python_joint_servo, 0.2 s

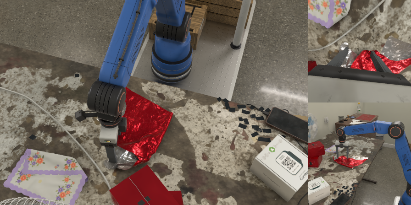R joints -1 21 84 0 74 78, 1005 -63 753, 0 0 -100, -97 -22 0, 90. Camera 1545 244 1914, -53 -17 -83, -30 95 0
arm.servo_j([-0.011, 0.374, 1.468, -0.005, 1.296, 1.357])
arm.gripper.move(0.090)

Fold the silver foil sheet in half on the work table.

arm.servo_j([-0.010, 0.377, 1.470, -0.004, 1.292, 1.356])
arm.gripper.move(0.087)
